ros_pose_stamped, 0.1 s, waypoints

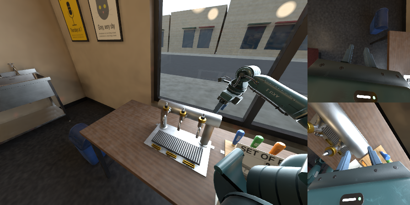R 335 -580 293, 24 1 -97, 3 -100 -1, 52. L 499 402 386, 51 19 -84, 33 -94 -1, 32. Base. Head -29 30. Camera 108 -44 606, 75 -42 -51, -49 -87 0
right_pose: {position: {x: 0.3347, y: -0.5796, z: 0.2932}, orientation: {x: -0.992, y: -0.016, z: -0.122, w: 0.005}}
right_gripper: {position: 0.0516}
left_pose: {position: {x: 0.4990, y: 0.4016, z: 0.3860}, orientation: {x: -0.945, y: -0.162, z: -0.279, w: 0.051}}
left_gripper: {position: 0.0316}
base: {forward: 0.0000, left: 0.0000, turn_left: 0.000}
head: {pan: -0.515, tilt: 0.531}

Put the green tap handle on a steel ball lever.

right_pose: {position: {x: 0.2764, y: -0.6420, z: 0.2694}, orientation: {x: -0.984, y: -0.160, z: -0.073, w: 0.014}}
left_pose: {position: {x: 0.4992, y: 0.4015, z: 0.3862}, orientation: {x: -0.946, y: -0.161, z: -0.278, w: 0.051}}
base: {forward: 0.0001, left: -0.0001, turn_left: 0.000}
head: {pan: -0.504, tilt: 0.531}
